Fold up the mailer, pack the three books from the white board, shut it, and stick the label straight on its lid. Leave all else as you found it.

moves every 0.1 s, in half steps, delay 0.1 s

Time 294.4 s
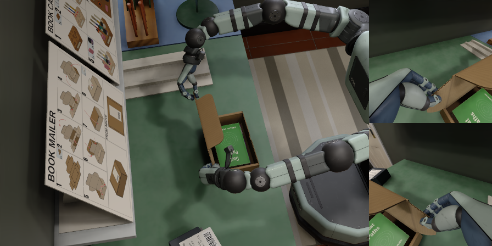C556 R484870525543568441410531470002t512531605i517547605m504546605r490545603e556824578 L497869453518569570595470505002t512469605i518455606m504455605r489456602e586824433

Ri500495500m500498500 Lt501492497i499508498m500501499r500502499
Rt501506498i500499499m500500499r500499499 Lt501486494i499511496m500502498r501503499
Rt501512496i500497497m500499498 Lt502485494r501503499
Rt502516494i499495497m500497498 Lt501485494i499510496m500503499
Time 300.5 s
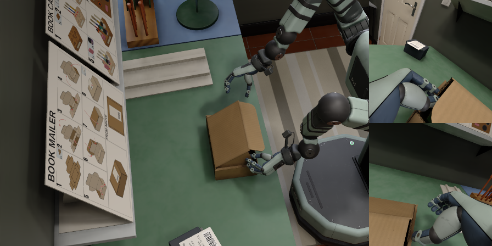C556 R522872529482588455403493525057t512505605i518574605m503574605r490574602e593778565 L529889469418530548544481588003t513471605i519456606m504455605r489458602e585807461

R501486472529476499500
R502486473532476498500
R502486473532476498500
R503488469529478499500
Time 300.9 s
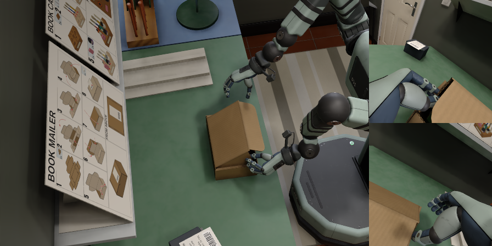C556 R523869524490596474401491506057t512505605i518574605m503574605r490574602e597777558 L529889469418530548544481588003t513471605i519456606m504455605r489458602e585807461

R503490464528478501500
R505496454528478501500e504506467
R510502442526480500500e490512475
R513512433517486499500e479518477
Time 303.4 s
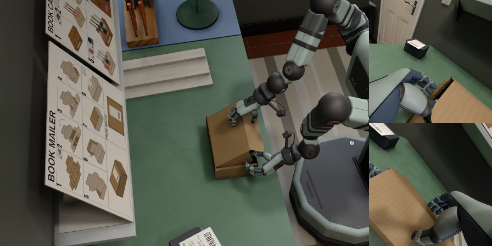C556 R525878502491600498402491483056t512505605i518574605m503574605r490574602e589786545 L529889469418530549545480587029t512481605i518439604m504440605r490444602e585806461

R502502501 Lt500508500m500498500
Li500501501
Rt501501500 Lr500499500
L502498501
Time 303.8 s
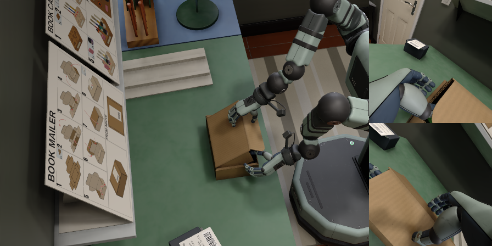C556 R525878502491600498402491483057t512504604i518574605m503574605r490574602e589786545 L529889469418530549545480587037t512487605i517437605m504438605r489437602e585806461

hold
Rt502502500
L504498500t502501500
L525488494497502498500
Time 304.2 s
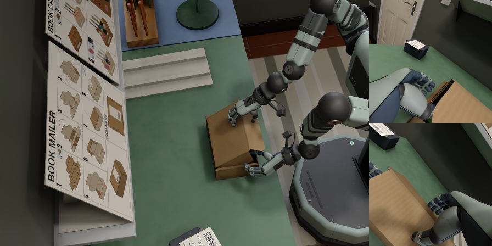C556 R525878502491600498402491483057t512504604i518574605m503574605r490574602e589786545 L529889469418530549545480587038t511488605i517437605m504438605r489437602e585806461

L549478485491506495500t502500499
Rt502503500 L544478478487506490500e548436490
L525482475487506487500t503501500e556436474
L512484477490508487500t500498501
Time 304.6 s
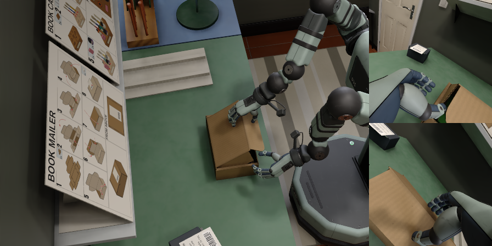C556 R525878502491600498402491483056t513505604i518574605m503574605r490574602e589786545 L536884464422539549547485587037t513487604i517437605m504438605r489437602e593796458

L507482474490508487500t499497501
L509476463483512482500t499497500
Rt502501501 L511472455478514479500
L511476467472516488500
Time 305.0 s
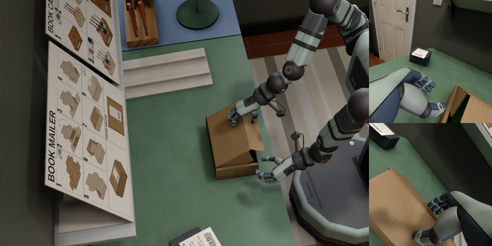C556 R525878502491600498402491483056t513505604i518574605m503574605r490574602e589786545 L538880457430552549551488585035t513485605i517437605m504438605r489437602e601789451

L507488485471516498500
L502496497468516506500
Rt500501500 L500498500470516510500
Re479504522 L501500503481510507500
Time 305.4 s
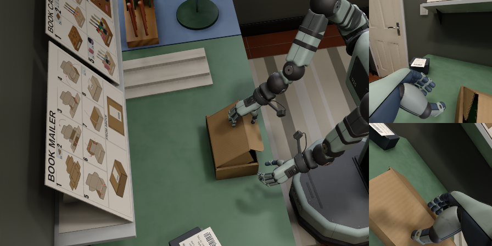C556 R525878502491600498402491483056t514505605i518574605m503574605r490574602e589786545 L539878453436563544561508578034t513484604i517437605m504438605r489437602e607786445

Rt499501500e457512544 L502502501
R500500504e448520550
Rt499500500e450526547
R500500504e450530542
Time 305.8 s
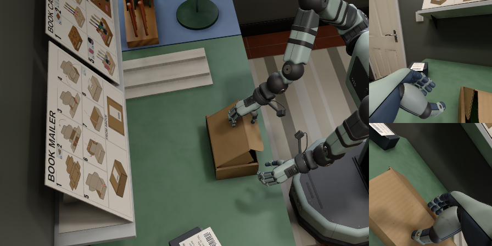C556 R525878502491600498402491483056t514505605i518574605m503574605r490574602e579791554 L539878453435563543562511577034t513484604i517437605m504438605r489437602e607787445

R500502504499502502500e455534536 L502502501498500499500
R502514508498508511500e474526512 L502502501488506504500
R505526515496512521500 L502500504476514509500
R501532510496508526500t498500500 L503500502469516512500
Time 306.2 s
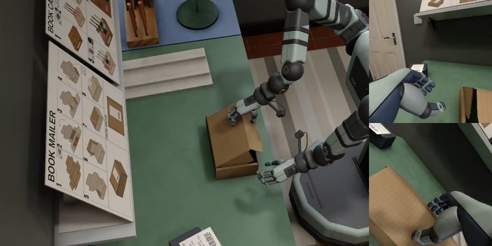C556 R525880503486599497402486486056t513505605i518574605m503574605r490574602e572796559 L539878453435564541564517575034t513484604i517437605m504438605r489437602e607787444

R493534503496504526500 L502498501469516512500
R490536501498502522500 L500500504469516512500e495524462
R493538503497502520500 L500500504468518511500
R504536505497502524500t499501500 L501502503467518512500
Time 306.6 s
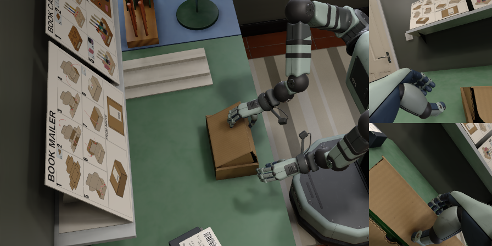C556 R523887503468594495406467490058t512503605i518574605m503574605r490574602e571801549 L539877454435568533571540558034t513484604i517437605m504438605r489437602e605794434

R516534505497502528500t500506500i500497500m500498500r500496500 L502500504468516513500
R515524502498500522500t501508500i500496500r500495500 L503500502468516513500
L502500504468516513500
Ri500495500m500495499r500499500 L503500507468516513500e510550450
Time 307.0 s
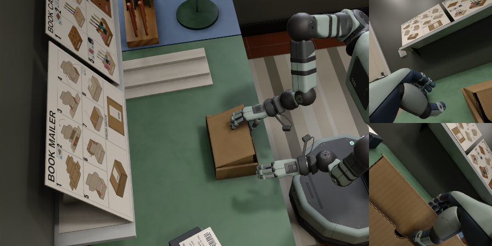C556 R525890504454589494412454490056t512505604i518574605m503575606r490572602e573806539 L539877454432569525572558538034t513484604i517437605m504438605r489437602e603807422

L503500507468518513500e521546450
Rt501507500 L504500505468518513500e526540455
Rt500506500m500497500 L503502507467516512500e525532464
Rt500504500i500497500 L503502507467516512500e525524471
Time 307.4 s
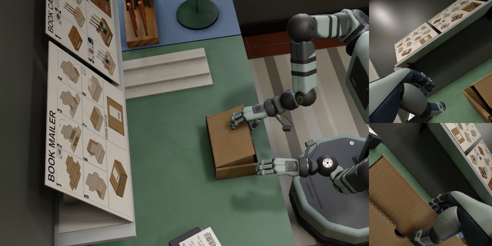C556 R525890504454589494412454490055t512505604i518573605m503574605r490572602e573806539 L539877454429568518570569518034t513484604i517437605m504438605r489437602e606815414

Rt500502500m500498500 L503502507468516513500e523520474
Ri500498500 L503502507472514511500e525512475
Rt500501500 L501502506479512508500e527508479
Ri500498500r499500500 L502502504488508504500
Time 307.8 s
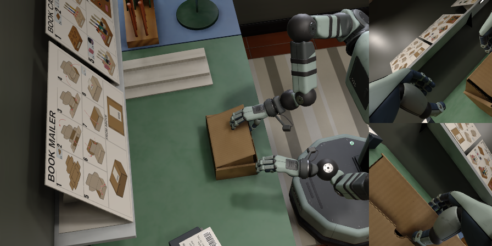C556 R525890504454589494412454490057t512504604i518574605m503574605r490572602e573806539 L538877454424565511564576492034t513484604i517437605m504438605r489437602e612823407

hold
Rt501502500i500498500
Rr501500500
Ri500499500
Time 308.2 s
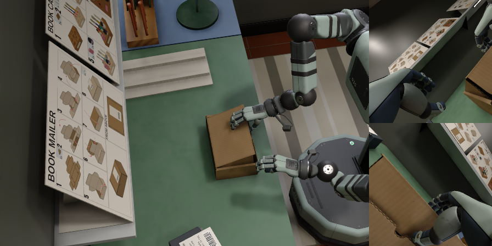C556 R525890504454589494412454490058t512503604i518574605m503574605r489573602e573806539 L539877454424564511564577490034t513484604i517437605m504438605r489437602e613823406

Rt500502500 L502502504
R503502502500500493500t500501500m500499500
R505498503501500479500t500501500i500499500m500499500r499500500
R510494504503500469500t501500500i500501500m500501500r499500500
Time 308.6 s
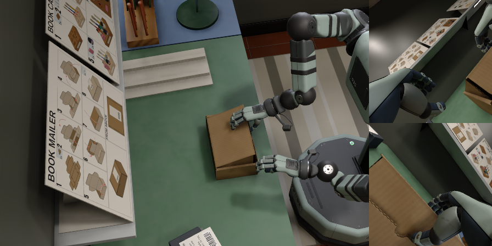C556 R525890504460591495409460490060t512503604i518575605m503576605r490573602e572804542 L539877454424564511564577490034t513484604i517437605m504438605r489437602e612823406

R512492503505500465500t500499500r499501500
R514492504506500464500t500498500r500501500
R512496503503498464500t500498500i500500501m500499500r500501500
R510502504503498464500t500497500i500502500m500501500r500503500
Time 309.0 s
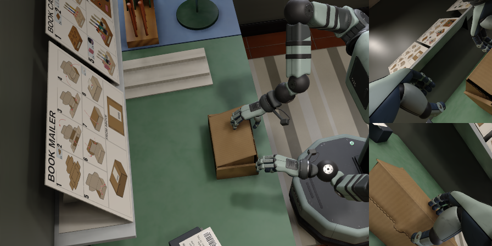C556 R528889504481598498402481490063t512502604i518577605m503578605r489575602e571800551 L539877454424564511564577490034t513484604i517437605m504438605r489437602e612823406

R512508503503500464500
R514514504504500467500t500498500m500498500
R514522504503500476500
R512526503502500485500m500494501e486518508
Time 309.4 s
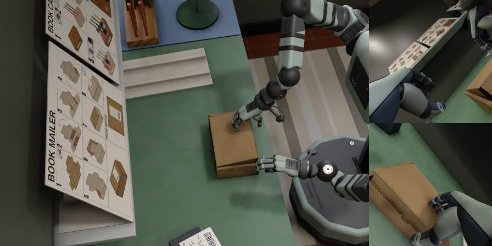C556 R531891504507600500401507489069t512499604i518579605m503582605r489577602e568801558 L539877454424564511564577490034t513484604i517437605m504438605r489437602e613823406

R510528504501500491500m500494501e488518504
R507524504500500493500i500499500
R504514505m500496500
L502502504497500501500
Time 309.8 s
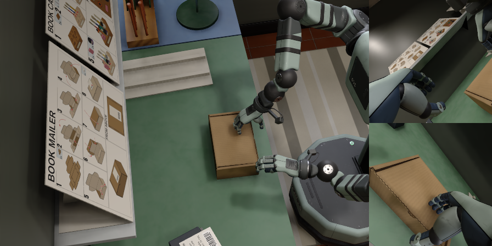C556 R533894504512599501401512489067t512499604i518578605m503579605r489577602e567803558 L539877454424564511564577490034t513484604i517437605m504438605r489437602e613823406

Rm500497501
L501502503500500500500
hold
hold
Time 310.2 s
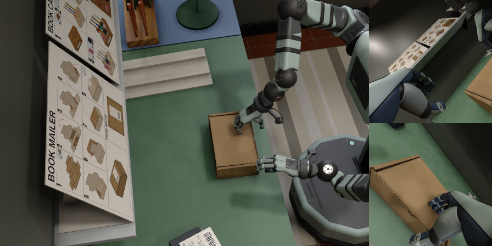C556 R533894504511599501401511489066t512499604i518578605m503578605r489577602e567803558 L538877454424564511563577490034t513484604i517437605m504438605r489437602e613823406

R502480504t500505500i500495500m501495500r500497500
R501452506500498500500t500509500i500492500m501493500r500493500
R489446514498484503500t500511501i500489501m500491500r500490500
R479462527497470505500t500512500i500494500m500490500r500489500
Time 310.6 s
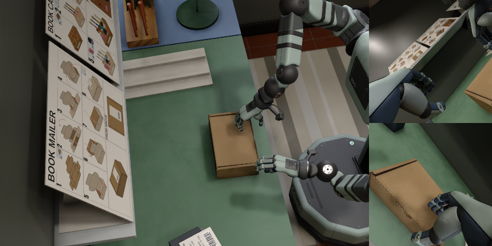C556 R532887505511599501402511484052t512506604i518570605m504571605r489571602e569799562 L538877454424564511564577490034t513484604i517437605m504438605r489437602e613823406

R472480534497464505500t500505500i500495500m500495500r500495500
R469490535497464505500t500503500i500495500m500495500r500496500
R471496532497464505500t500499500i500499500m500499500
R473496533497462505500t501508499i500496499m500497499
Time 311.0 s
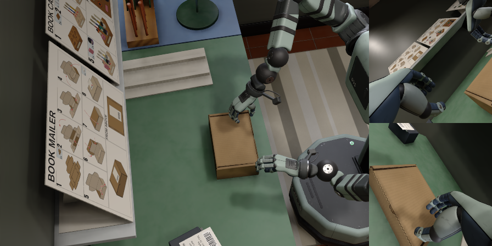C556 R526884512508600501409508458040t512512605i518564605m503564605r489564602e568799577 L538877454424564511564577490034t513484604i517437605m504438605r489437602e613823406

R475494534497462505500t500501500i500499500m500499500
R474494535497462505500t500502500
R473496533497462505500
R473498533497462505500
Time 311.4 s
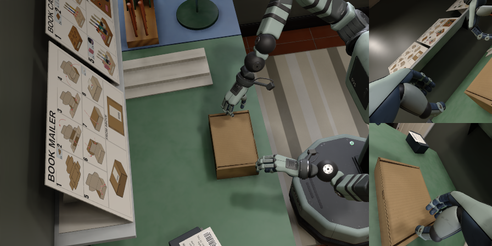C556 R521883518505600501422504437036t513515604i518563605m503563605r489564602e568801586 L538877454424564511564577490034t513484604i517437605m504438605r489437602e613823406

R473496533497462505500
R475496534497462505500
R478496529498468503500
R484498523500474504500 L503502502
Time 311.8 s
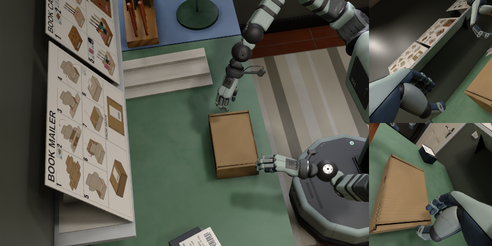C556 R514882525501600499445500417036t513515604i518564605m503563605r489564602e568806596 L538877455424564511564577490034t513484604i517437605m504438605r489437602e613823406

R493498512
R498500503500496500500
hold
R502502501
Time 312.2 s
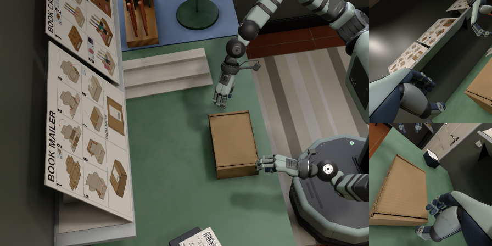C556 R513881527501600499451500413036t513515604i518564605m503563605r489564602e568806596 L538877454424564511564577490034t513484604i517437605m504438605r489437602e613823406

hold
hold
R501502503
hold
R501502503
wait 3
L490504478504496505500
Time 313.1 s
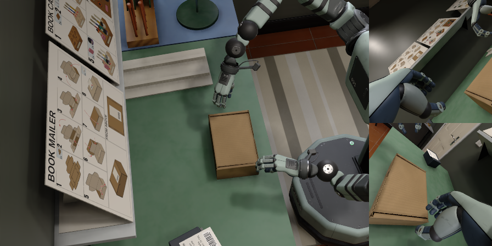C556 R513881527501600499450500413036t513515604i518564605m503563605r489564602e568806597 L538877454424564511564577490034t513484604i517437605m504438605r489437602e613823406

L478506451509494508500
L467506428514490511500
L462506413518488513500
L459506409517488515500
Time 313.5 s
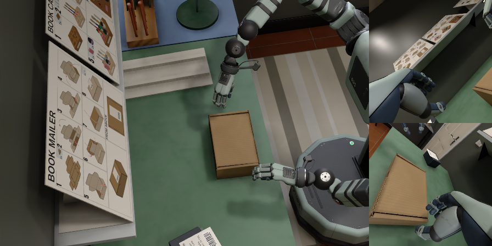C556 R513881527501600499450500413036t513515604i518564605m503563605r489564602e568806597 L532877443420559511559581500034t513484604i517437605m504438605r489437602e615827404

L458506411517488515500
L457506410517486515500
L456510412515488514500
L453526424513490510500
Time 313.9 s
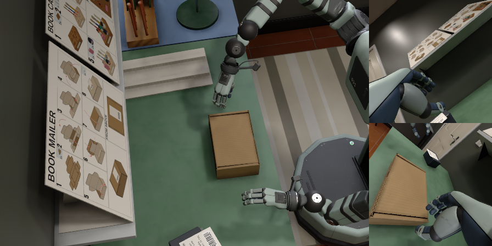C556 R513881527501600499450500413036t513515604i518564605m503563605r489564602e568806597 L523878423413548511550585515034t513484604i517437605m504438605r489437602e613833403

L448542435509492508500
L452550456
L461548476
L480530490500498500500
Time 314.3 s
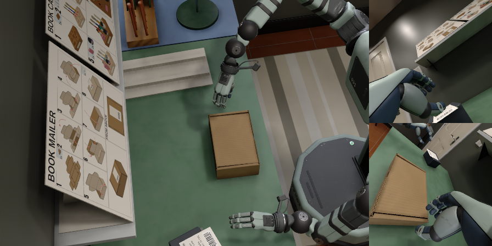C556 R513881527501600500450500413036t513515604i518564605m503563605r489564602e568806597 L512886411411544510545587522034t513484604i517437605m504438605r489437602e606844407

L496512500
hold
hold
L502500501
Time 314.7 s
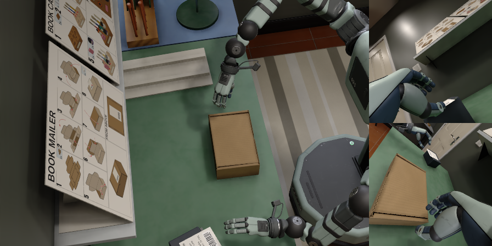C556 R513881527501600499450500413036t513515604i518564605m503563605r489564602e568806597 L510889410411544509545587522034t513484604i517437605m504438605r489437602e605846407

hold
L500500500
hold
L499500502
hold
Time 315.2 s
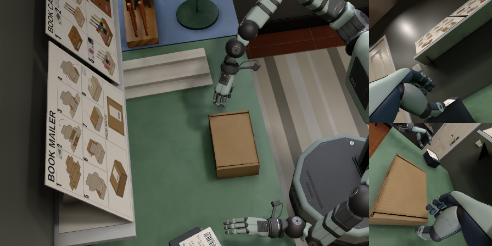C556 R513881527501600499450500413036t513515604i518564605m503563605r489564602e568806597 L510889410411544509545587522034t513484604i517437605m504438605r489437602e605846407

hold
hold
L487518494t500497500i500504500m499503500r500503500
L471536487i500503500m500502500
L466540483t501486497i500508498m500505498
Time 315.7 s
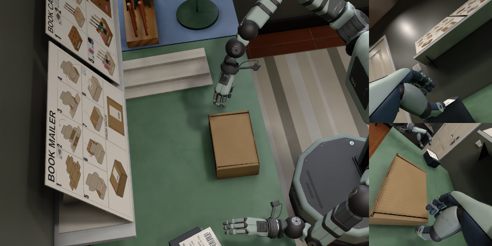C556 R513881527501600499450500413036t513515604i518564605m503563605r489564602e568806597 L508890409410544509545587522033t513484604i517438605m504438605r489438602e604847408

L466528483t500499500i500501500m500501500
L470516484t500495499i500504499m500502499
L473508486t499505502i500498501m500499501
L473504486t499503501
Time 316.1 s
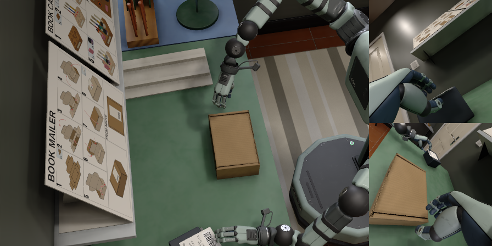C556 R513881527501600500450500413036t513515604i518564605m503563605r489564602e568806597 L500896405411544510545587522022t513477603i517443605m504442605r489440602e600857413

L475502487
L486502492t500501500
hold
hold
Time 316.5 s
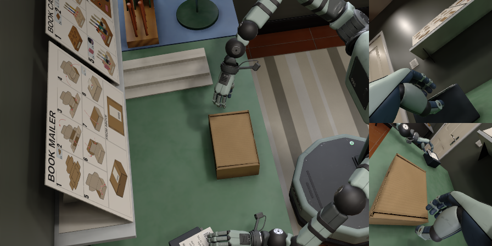C556 R513881527501600499450500413036t513515604i518564605m503563605r489564602e568806597 L496897403411544509545587523026t513480604i517442605m504441605r489440602e599860415

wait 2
Lt500496500i500504500m500504500r500503500
Lt500495500i500505500m500505500r500505500
Lt500495500i500506500m500505500r500505500
Lt500496500i500506500m500505500r500505500
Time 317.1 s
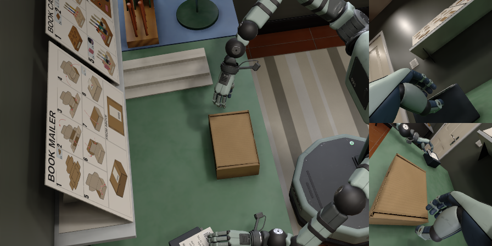C556 R513881527501600499450500413036t513515604i518564605m503563605r489564602e568806597 L496897403411544509545587523021t513477604i517444606m504444605r489443602e599860415

Lt500496500i500506500m500505500r500505500
Lt500496500i500506500m500505500r500505500
Lt500496500i500506500m500506500r500505500
Lt500495500i500506500m500506500r500505500
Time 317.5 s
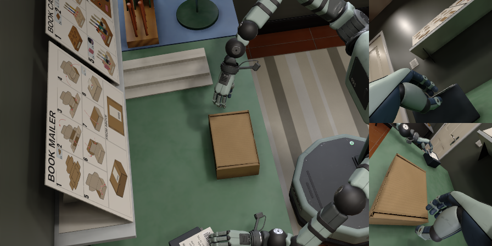C556 R513881527501600499450500413036t513515604i518564605m503563605r489564602e568806597 L496897403411544509545587523009t513472605i517451606m504450606r489449602e599860415

Lt500495500i500505500m500506500r501500500
Lt500498500m500502499r500501499
L499504502t500492497i500505497m500504497r500503499
L499504502t501485494i499509496m500506496r500503499
